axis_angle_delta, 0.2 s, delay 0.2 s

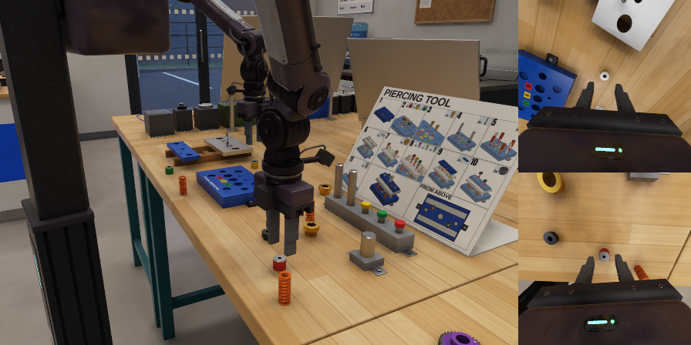R 181 -398 53, 0 0 -100, -4 -100 0, 38. L 474 101 93, -1 0 -100, 97 23 -1, 39. Base. Camera -219 -888 403, 55 77 -33, 81 -58 -1

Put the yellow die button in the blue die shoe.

right position: 0.0 0.0 0.0
left position: -0.1 -0.1 -4.0; rotation: -0.38 -0.80 -0.45 0.7
base: 0.0 0.0 0.0
